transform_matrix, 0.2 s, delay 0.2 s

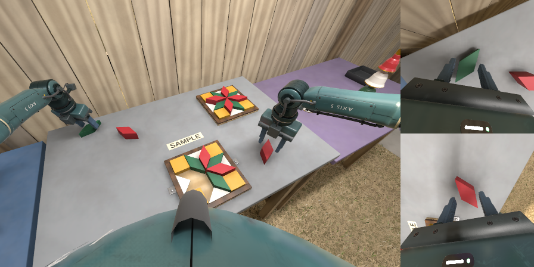R 483 -260 61, 0 0 -100, -67 -74 0, 53. L 631 439 32, 26 -5 -97, -19 -98 0, 53. Base. Head -2 48. Camera 108 -3 542, 67 -2 -74, -3 -100 0
right matrix: 0.740 -0.673 -0.002 0.483 -0.673 -0.740 0.004 -0.260 -0.004 -0.002 -1.000 0.061; gripper: 0.053
left matrix: 0.948 -0.187 0.257 0.631 -0.181 -0.982 -0.048 0.439 0.261 -0.001 -0.965 0.032; gripper: 0.053
base: 0.000 0.000 0.000
head: -0.034 0.839

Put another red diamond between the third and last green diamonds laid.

left matrix: 0.948 -0.187 0.258 0.630 -0.180 -0.982 -0.048 0.438 0.262 -0.001 -0.965 0.021; gripper: 0.007
